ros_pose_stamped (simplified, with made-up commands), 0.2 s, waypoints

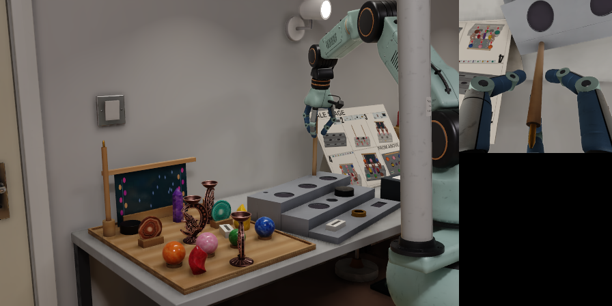R 629 -219 233, 19 -8 -98, 48 87 2, 33, tips 0 -24 147, 21 12 146, -22 13 146. Base. Camera -583 952 469, 81 -55 -18, -56 -83 -2
pose: {position: {x: 0.6286, y: -0.2186, z: 0.2325}, orientation: {x: 0.250, y: 0.963, z: -0.017, w: 0.104}}
gripper: {position: 0.0330}
thumb: {thumb_x: 0.0000, thumb_y: -0.0236, thumb_z: 0.1465}
index: {index_x: 0.0213, index_y: 0.0120, index_z: 0.1464}
middle: {middle_x: -0.0222, middle_y: 0.0126, middle_z: 0.1463}
base: {forward: 0.0000, left: 0.0000, turn_left: 0.000}

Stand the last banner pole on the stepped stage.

pose: {position: {x: 0.6286, y: -0.2186, z: 0.2445}, orientation: {x: 0.250, y: 0.963, z: -0.017, w: 0.104}}
gripper: {position: 0.0319}
thumb: {thumb_x: 0.0000, thumb_y: -0.0235, thumb_z: 0.1468}
index: {index_x: 0.0209, index_y: 0.0116, index_z: 0.1465}
middle: {middle_x: -0.0213, middle_y: 0.0123, middle_z: 0.1463}
